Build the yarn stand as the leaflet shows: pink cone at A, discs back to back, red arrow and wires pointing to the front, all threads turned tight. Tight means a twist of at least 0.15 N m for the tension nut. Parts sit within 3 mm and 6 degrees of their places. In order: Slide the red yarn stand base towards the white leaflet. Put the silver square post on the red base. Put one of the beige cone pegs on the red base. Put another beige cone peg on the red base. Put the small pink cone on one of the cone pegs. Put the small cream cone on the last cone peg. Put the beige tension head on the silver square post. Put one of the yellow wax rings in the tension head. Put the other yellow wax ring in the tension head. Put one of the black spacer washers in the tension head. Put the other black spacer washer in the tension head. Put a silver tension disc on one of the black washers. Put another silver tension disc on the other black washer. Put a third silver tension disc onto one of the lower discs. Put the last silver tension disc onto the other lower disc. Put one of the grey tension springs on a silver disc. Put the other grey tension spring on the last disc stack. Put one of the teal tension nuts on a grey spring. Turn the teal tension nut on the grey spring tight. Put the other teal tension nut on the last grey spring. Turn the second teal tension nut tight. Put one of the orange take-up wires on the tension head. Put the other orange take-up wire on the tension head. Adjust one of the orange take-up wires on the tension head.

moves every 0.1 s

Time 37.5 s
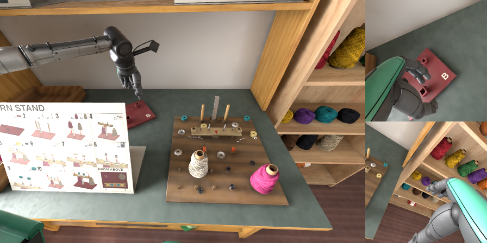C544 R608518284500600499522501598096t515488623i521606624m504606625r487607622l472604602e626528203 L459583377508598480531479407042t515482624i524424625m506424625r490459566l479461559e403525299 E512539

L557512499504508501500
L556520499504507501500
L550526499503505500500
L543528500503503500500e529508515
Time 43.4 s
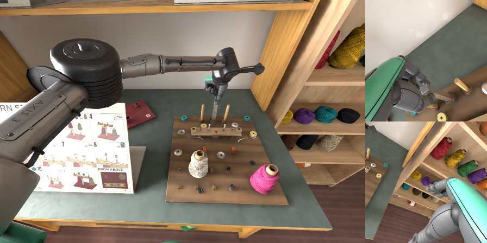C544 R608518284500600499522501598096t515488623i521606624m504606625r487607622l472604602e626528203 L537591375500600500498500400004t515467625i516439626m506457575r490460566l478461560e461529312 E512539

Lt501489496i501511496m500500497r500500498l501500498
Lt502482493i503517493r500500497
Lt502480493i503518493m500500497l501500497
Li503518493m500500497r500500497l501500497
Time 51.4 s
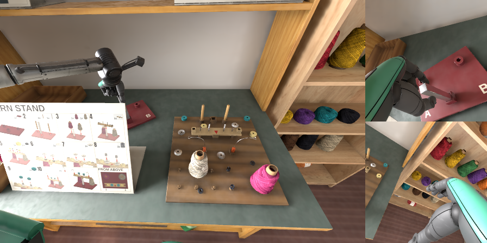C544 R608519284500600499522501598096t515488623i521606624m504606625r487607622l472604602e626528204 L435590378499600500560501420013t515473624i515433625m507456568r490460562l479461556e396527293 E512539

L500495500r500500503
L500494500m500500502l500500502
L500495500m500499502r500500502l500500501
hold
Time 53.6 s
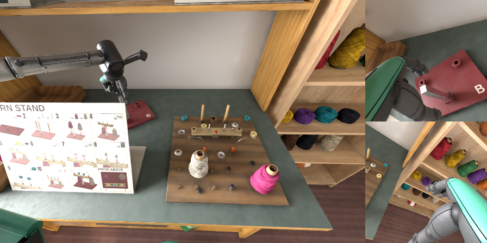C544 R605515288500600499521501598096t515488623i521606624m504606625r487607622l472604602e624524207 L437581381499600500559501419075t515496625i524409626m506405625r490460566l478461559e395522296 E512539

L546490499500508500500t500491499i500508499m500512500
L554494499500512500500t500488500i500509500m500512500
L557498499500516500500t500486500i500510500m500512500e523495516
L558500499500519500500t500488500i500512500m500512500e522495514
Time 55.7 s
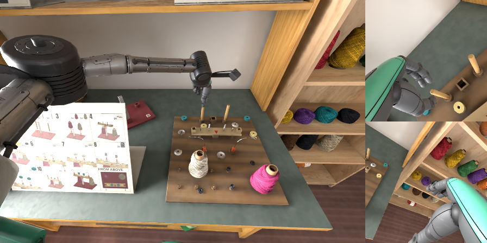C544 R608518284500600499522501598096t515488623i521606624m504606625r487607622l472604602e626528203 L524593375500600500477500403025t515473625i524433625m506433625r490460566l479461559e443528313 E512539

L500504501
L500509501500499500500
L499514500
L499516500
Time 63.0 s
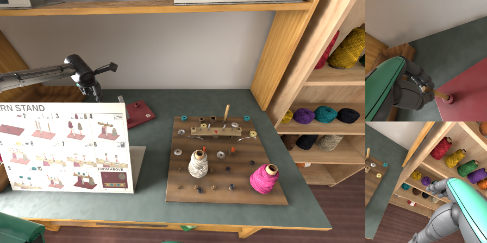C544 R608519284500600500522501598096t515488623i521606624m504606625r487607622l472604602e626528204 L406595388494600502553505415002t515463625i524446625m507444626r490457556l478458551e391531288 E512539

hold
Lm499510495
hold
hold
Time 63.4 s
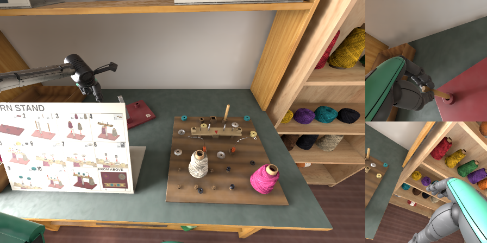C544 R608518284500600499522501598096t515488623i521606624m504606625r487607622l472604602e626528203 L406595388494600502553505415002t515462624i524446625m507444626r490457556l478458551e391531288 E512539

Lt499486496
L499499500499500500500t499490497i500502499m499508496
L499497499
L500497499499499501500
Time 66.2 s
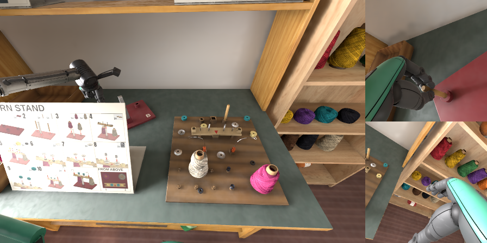C544 R605515288500600499521501598096t515488623i521606624m504606625r487607622l472604602e624524207 L403596389492600500554504416001t516462624i524446625m506444626r490457556l478458551e389528291 E512539

Lt499493498i499502499m500506498
Lt500501500i500501500m501500500
Li500499500m500499500
Lt500501500i500498500m500498500
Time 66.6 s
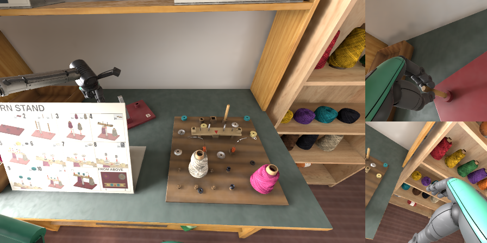C544 R608518284500600499522501598096t515488623i521606624m504606625r487607622l472604602e626528203 L407600387492600500553504415004t516464625i525446625m507443626r490457556l478458551e392532289 E512539

Lt500501500i500497500m500498500
Lt500503500i500497500m500497500
Lt499508500i500491500m500493499r500500503l501502502
Lt499507500i499492500r500501504l501502503
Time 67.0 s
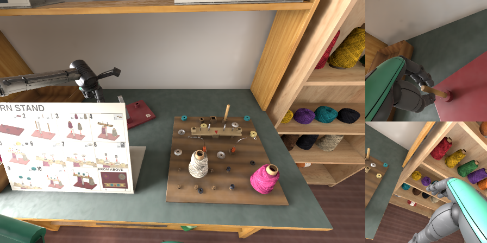C544 R605515288500600499521501598096t515488623i521606624m504606625r487607622l472604602e624524207 L403596389492600500554504416015t516468625i525439625m506438626r490458557l478459552e389528291 E512539

Lt499504500i499495500m500496499r500502507l501502506
Ll500501505
L500497500t500503500i500497500m500497500r500500504l500501503
L499492500r500500502l500500502
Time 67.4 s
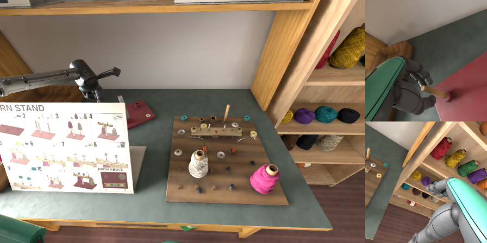C544 R605515288500600499521501598096t515488623i521606624m504606625r487607622l472604602e624524207 L403596389492600500554504416022t515472625i524435625m507434625r490459564l478461557e389528291 E512539

L502482499r500500502l500500502
L506471499
L515463499500501500500r500500502
L525462498500502500500
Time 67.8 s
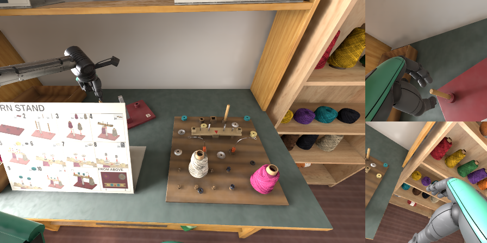C544 R605515288500600499521501598096t515488623i521606624m504606625r487607622l472604602e624524207 L406584389492600500554505416026t515474625i524433625m507432625r490459566l478461559e388526290 E512539

L537467497499504500500
L546473497499506500500e510488510
L552479497499509499500e512488511
L556485496499510499500r500501500e513490512
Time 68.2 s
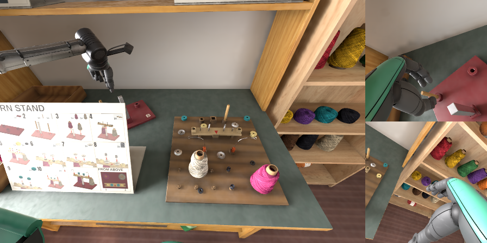C544 R605515288500600499521501598096t515488623i521606624m504606625r487607622l472604602e624524207 L425574388492600500545504411026t515474625i524433625m507432625r490459566l478461559e392522293 E512539

L557490495499511499500e515493513
L557494495499512499500e516494514
L557496495500514499500e517495514
L558499496500515499500e519496514
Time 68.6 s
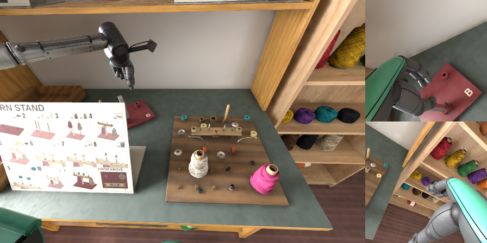C544 R605515288500600499521501598096t515488623i521606624m504606625r487607622l472604602e624524207 L448572385493600501529503404026t515474625i524433625m507432625r490460566l478461559e398519298 E512539

L558501495499515499500e521497515
L557502496499515498500e522498515
L557503495499515498500e522499514
L557504495499515498500e524500514
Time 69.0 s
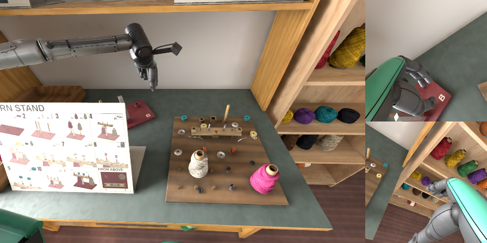C544 R605515288500600499521501598096t515488623i521606624m504606625r487607622l472604602e624524207 L468573384495600501512501401026t515474625i524433625m507432625r490460566l478461559e407518304 E512539

L557505495500516499500e526501514
L557506496500516498500e528502514
L557507496500515498500e531504514
L557508496499514499500e532504512
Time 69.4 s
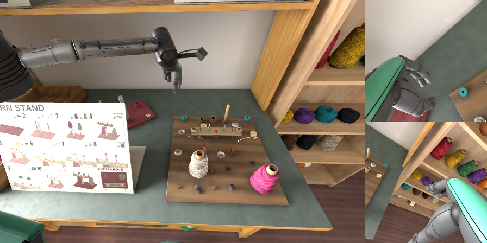C544 R605515288500600499521501598096t515488623i521606624m504606625r487607622l472604602e624524207 L494575382497600501488500401026t515474625i524433625m507432625r490460566l478461559e418519310 E512539

L557508495500513499500e536504512
L557510495500513499500e537505510
L556510495500512498500
L556511496500511498500
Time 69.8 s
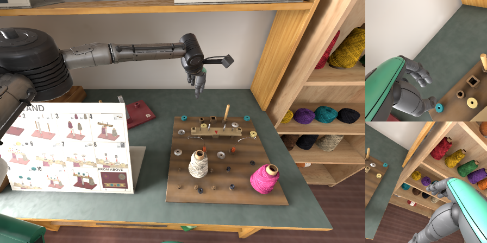C544 R605515288500600499521501598096t515488623i521606624m504606625r487607622l472604602e624524207 L516580380498600500471499404026t515474625i524433625m507432625r490460566l478461559e433521314 E512539

L556512496500509499500
L556513496500508499500e546510501
L553514496500505499500e548510498
L548515496e546511495
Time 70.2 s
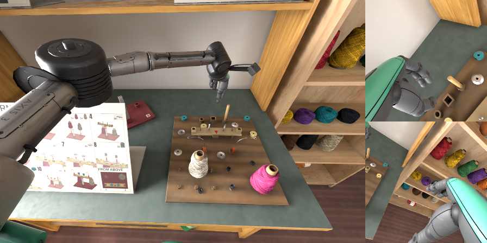C544 R605515288500600499521501598096t515488623i521606624m504606625r487607622l472604602e624524207 L538585378499600499462499408026t515474625i524433625m507432625r490460566l478461559e452525315 E512539

L538515496
L524513498
L511509500
hold
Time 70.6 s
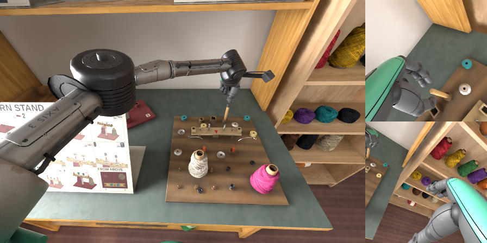C544 R605515288500600499521501598096t515488623i521606624m504606625r487607622l472604602e624524207 L547590377499600499462499408026t515474625i524433625m507432625r490460566l478461559e464529313 E512539

L500501500501500500500
hold
hold
L500504501
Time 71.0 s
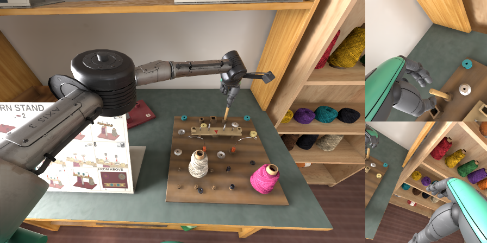C544 R605515288500600499521501598096t515488623i521606624m504606625r487607622l472604602e624524207 L547590377499600500462500408026t515474625i524433625m507432625r490460566l478461559e464529313 E512539

L499508502500500499500
L499513501
L500514501
L500514500
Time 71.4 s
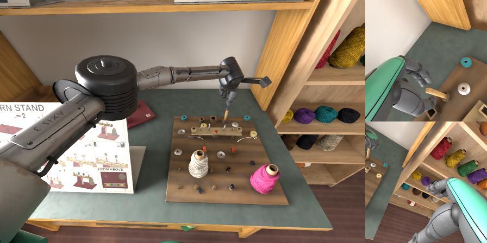C544 R605515288500600499521501598096t515488623i521606624m504606625r487607622l472604602e624524207 L547595378500600500462500408026t515474625i524433625m507432625r490460566l478461559e464532313 E512539

L500511500
L500506500
L500502500
hold
Lt500496500i500503500m500503500
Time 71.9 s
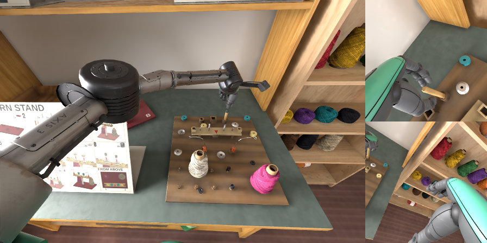C544 R605515288500600499521501598096t515488623i521606624m504606625r487607622l472604602e624524207 L547597378500600500462500408026t515474625i524433625m507432625r490460566l478461559e465534313 E512539

Lt500494500i500505500m500505500
Li500505500m500505500
Lt500495500i500505500m500505500
Lt500495500i500505500m500505500
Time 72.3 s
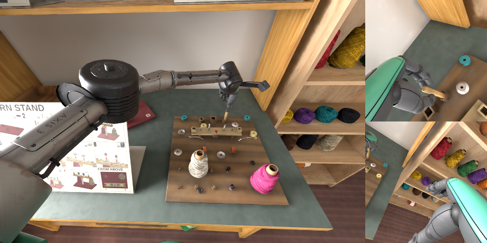C544 R605515288500600499521501598096t515488623i521606624m504606625r487607622l472604602e624524207 L547597378500600500462500408016t515468625i524438625m506437625r490460566l478461559e465534313 E512539

Lt500495500i500505500m500505500
Lt500495500i500506500m500505500
Lt500495500i500506500m500506500
Lt500500499i500506500m500501500
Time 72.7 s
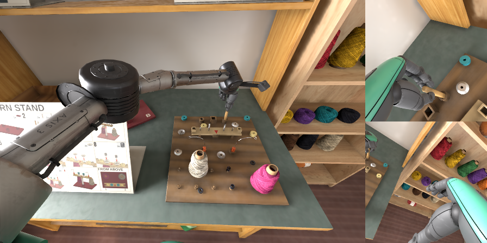C544 R605515288500600499521501598096t515488623i521606624m504606625r487607622l472604602e624524207 L547597378500600500462500408006t515464625i524444626m507442626r490460566l478461559e465534313 E512539

Lt500495498i499502499m500502498
Lt500489496i499502498m499504497r500499498l501500499
Lt501484495i498503498m499507497r500500497l501500497
Lt501488497m499506498
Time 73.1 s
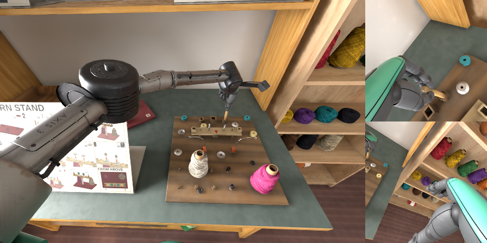C544 R605515288500600499521501598096t515488623i521606624m504606625r487607622l472604602e624524207 L547597378500600500462500408003t515463624i524446625m506443625r490460565l479461559e465534313 E512539

Lt501490497r500500497
Lm500507497r500500497l501499498
Ll501499498
Lr500500497l500499498
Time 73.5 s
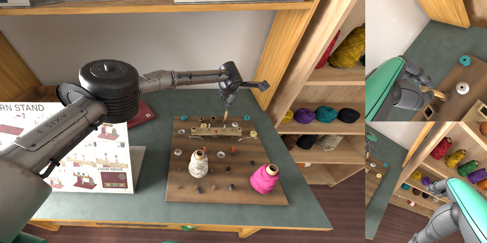C544 R605515288500600499521501598096t515488623i521606624m504606625r487607622l472604602e624524207 L547597378500600500462500408003t515462624i523446625m506442626r490460561l479460555e465534313 E512539

hold
L500496500t500490497r500499497l500500498
L500491500
L499485500r500499498l500499498
L498480500
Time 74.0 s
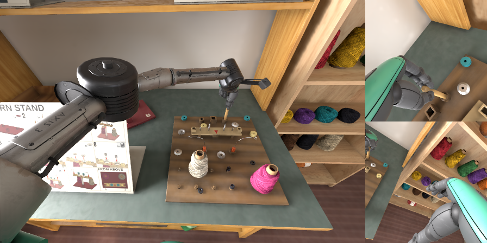C544 R605515288500600499521501598096t515488623i521606624m504606625r487607622l472604602e624524207 L547595378500600500462500408003t515462625i523446625m506442626r490459558l479460553e464532313 E512539

L493476502e491486502
L485476504r499499499l500499499e484484503
L472478508500499500500
L460481511500497500500
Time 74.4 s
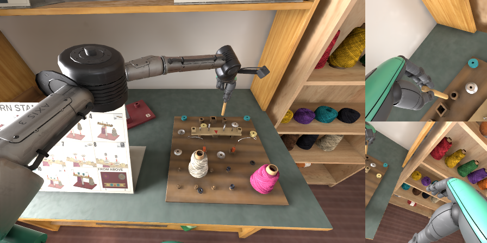C544 R605515288500600499521501598096t515488623i521606624m504606625r487607622l472604602e624524207 L543587379500600500462500408003t515462625i523446625m506442626r490458557l478458551e458527314 E512539

L450486514500494500500r500499499
L446489516500491500500t500488496i499505498m500508497e461491502
L446493516499489500500t500487495i499506498m500508496r500499499e465492500
L446495515499487500500t500490497i500504499m500507497e466494498
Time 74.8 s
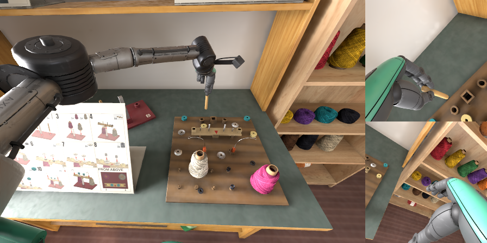C544 R605515288500600500521500598096t515488623i521606624m504606625r487607622l472604602e624525208 L521581386500600501473501404002t515462624i523446625m506443626r490457556l478458551e443524315 E512539

L446498515499486500500e470497498
L445498516500485500500e472497497
L445499516500485501500e475497496
L445500515500484501500e476499495
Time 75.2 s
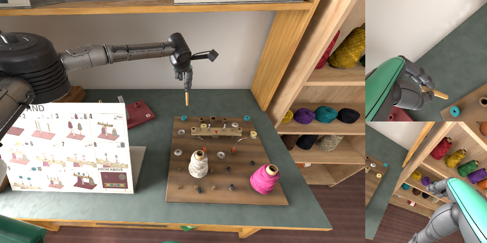C544 R605515288500600499521501598096t515488623i521606624m504606625r487607622l472604602e624524208 L500580392500600500492500400002t515462625i524447625m507443626r490457556l478458551e430522314 E512539

L446501516500484500500e478501495
L445502516500484500500e480501495
L445504516500485500500e481503495
L445503515500485501500e484501495
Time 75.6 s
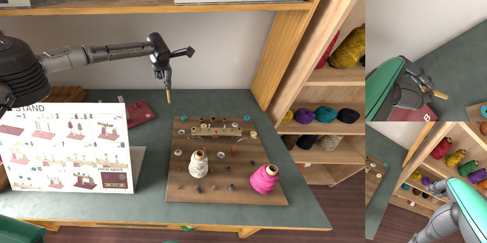C544 R608518284500600500522501598096t515488623i521606624m504606625r487607622l472604602e626528203 L482585396500600501513501401002t515462625i524447625m507443626r490457556l478458551e425526310 E512539

L446505515500486501500
L446504516500487500500
L446507515500489500500
L446507515500490500500
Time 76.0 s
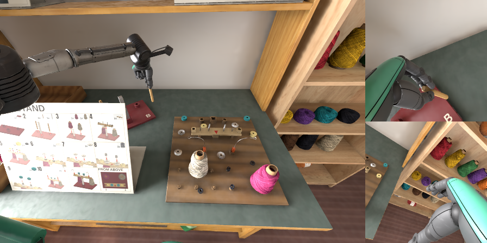C544 R608519284500600499522501598096t515488623i521606624m504606625r487607622l472604602e626528204 L460587402500600500531500405002t515462625i524447625m507443626r490457556l478458551e419528308 E512539

L449509514500493500500e491506497
L454511513500496500500e493505497
L465511510e495505498
L478511507t501489496
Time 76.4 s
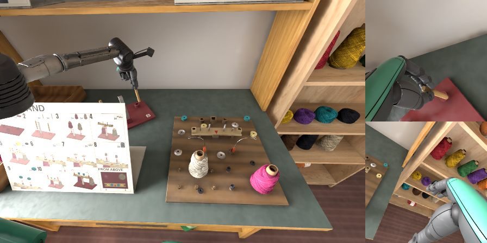C544 R605515288500600499521501598096t515488623i521606624m504606625r487607622l472604602e624524208 L438588410500600500538500407002t515462625i524447625m507443626r490457556l478458551e413527309 E512539

L489509503t501488496i499503498m499508496
L496504501
Lt501489496
hold
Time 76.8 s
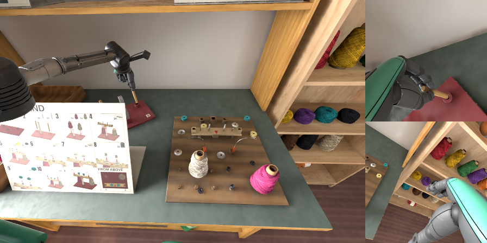C544 R605515288500600499521501598096t515488623i521606624m504606625r487607622l472604602e624524207 L435590411500600500538500407002t515462624i524446625m506443626r490457556l478458551e413528309 E512539

hold
L501500500501499502500
L502500499501499504500
L503501499501500504500
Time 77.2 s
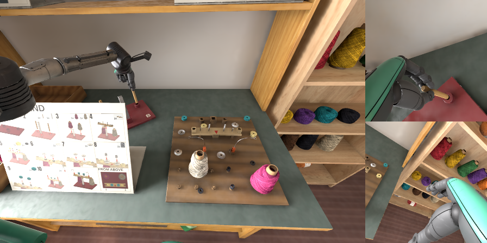C544 R605515288500600499521501598096t515488623i521606624m504606625r487607622l472604602e624524208 L435590411497600501539502408002t516462624i524446625m506443625r490457556l478458551e414528309 E512539

L501503499
L500505500
L500505500
L500504500
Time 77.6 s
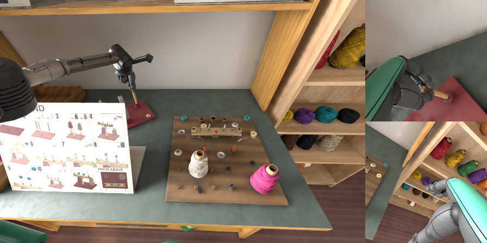C544 R608518284500600499522501598096t515488623i521606624m504606625r487607622l472604602e626528203 L439595408495600501537503407002t516462624i524446625m506443625r490457556l478458551e417533307 E512539

L500503500
L500503500
L500503500
L500504500
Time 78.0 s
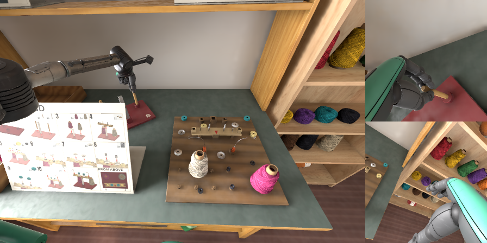C544 R605515288500600499521501598096t515488623i521606624m504606625r487607622l472604602e624524208 L436593411496600501538503408002t516462624i524446625m506443625r490457556l478458551e414530309 E512539

L500505500
L500506500
L500506500
L500506499
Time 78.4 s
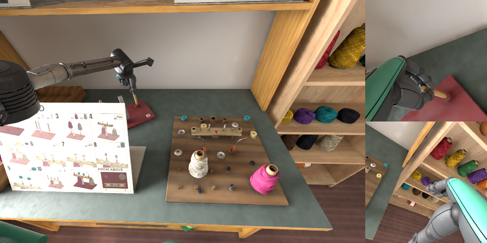C544 R605515288500600499521501598096t515488623i521606624m504606625r487607622l472604602e624524208 L436595411496600501538503408002t516462624i524446625m506443625r490457556l478458551e414531309 E512539

L500505499
L500503500
L500501500t499489496
hold
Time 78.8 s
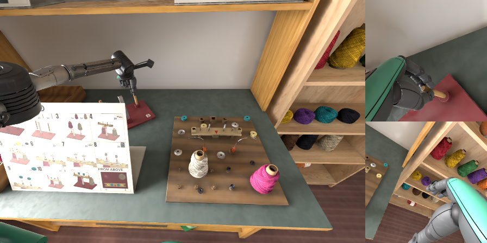C544 R608518284500600499522501598096t515488623i521606624m504606625r487607622l472604602e626528203 L440600408496600501537503407002t516462624i524446625m506443625r490457556l478458551e417535308 E512539

hold
hold
Lt500495498i499502499m500504498
Lt500501500i500499500m500500501
Lm500499500
